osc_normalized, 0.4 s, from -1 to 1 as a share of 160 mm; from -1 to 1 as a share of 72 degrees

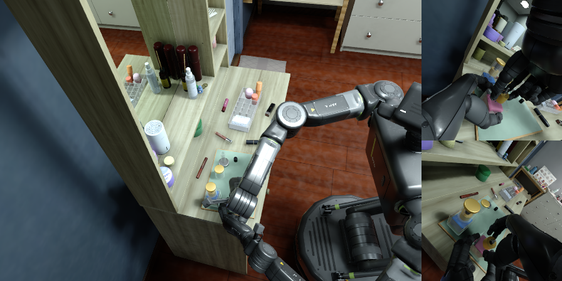R 550 21 89, 0 0 -100, 3 -100 0, 33, tips 14 22 124, 24 71 125, 6 71 125, -9 40 61, -21 38 56. L 550 27 55, -14 -93 -34, -99 15 0, 47, tips 16 -16 124, 24 -77 126, 6 -78 125, -10 -43 56, -22 -41 51. Base. Camera 534 505 1154, 8 -56 -82, -100 -2 -9

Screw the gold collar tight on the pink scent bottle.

[-0.004, -0.004, -0.005, 0.002, 0.000, 0.506, 0.29, 0.000, 0.000, 0.000, 0.000, 0.000, 0.000, 0.000, 0.000, 0.000, -0.006, 0.001, 0.021, -0.001, 0.001, 0.006, 0.000, 0.000, 0.000, 0.000, 0.000, 0.000, 0.33, -0.005, 0.009, -0.002, 0.000, 0.000, 0.000, -0.004, -0.008, 0.000, 0.000, 0.000, 0.000, 0.000, 0.000, 0.000, 0.000, 0.000, 0.000]
